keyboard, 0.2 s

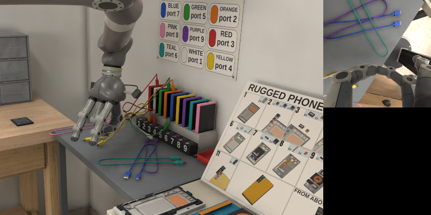R -156 400 1030, -9 98 -19, -42 -21 -88, 0, tips 0 -12 159, 30 103 172, 0 7 161, -30 103 173. Base. Camera 473, 1 29 96, 100 -4 0

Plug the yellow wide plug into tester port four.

> d11 f1 s8 q3
